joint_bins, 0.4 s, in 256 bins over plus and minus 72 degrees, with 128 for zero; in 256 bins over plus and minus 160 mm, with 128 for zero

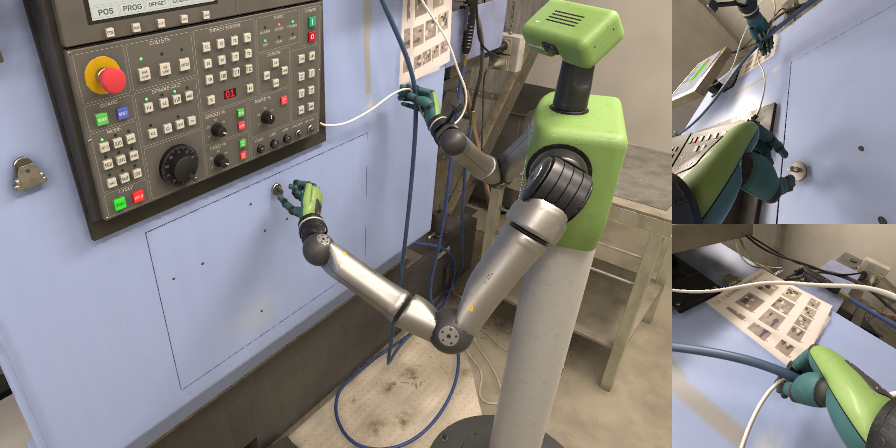R joints 26 31 -39 137 -66 -91 137, 486 -249 585, 96 -3 27, -10 -96 26, 0, tips 15 49 124, 22 54 126, 5 45 124, -12 47 122, -28 49 109. L joints 24 25 -9 92 -61 42 37, 659 171 432, 94 -34 0, 30 83 -46, 15, tips 11 -26 124, 15 -67 125, 7 -44 66, -10 -43 59, -22 -41 54. Camera 99 1254 1069, 32 -80 -51, -93 -36 -1

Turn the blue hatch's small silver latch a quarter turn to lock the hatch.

128 128 128 128 128 128 128 0 128 128 128 128 128 128 128 128 128 128 128 128 128 128 128 119 148 128 150 113 131 128 104 129 136 128 128 120 128 128 128 130 128 129 132 128 129 132
